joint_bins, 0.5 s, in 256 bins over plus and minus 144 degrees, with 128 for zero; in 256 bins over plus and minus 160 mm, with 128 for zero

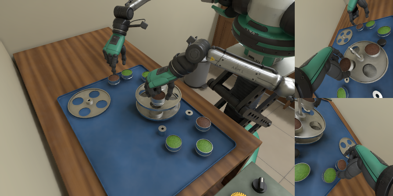R joints 97 56 -93 87 94 -50 -8, 605 -228 917, -2 -1 -100, 80 60 -2, 42, tips 15 8 125, 15 86 126, 6 43 74, -10 40 66, -22 39 59. L joints 87 38 -76 98 70 -63 20, 561 39 950, -1 0 -100, -77 64 1, 30, tips 15 -16 124, 15 -78 125, 6 -45 63, -10 -43 56, -22 -42 51. Torso joints 228. Camera 814 461 1410, -32 -64 -69, -89 45 -1

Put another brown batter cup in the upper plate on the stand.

125 122 129 115 139 126 106 111 128 128 128 128 128 128 128 128 128 128 128 128 128 128 128 128 127 128 128 128 128 128 38 128 128 128 128 128 128 128 128 128 128 128 128 128 128 128 127
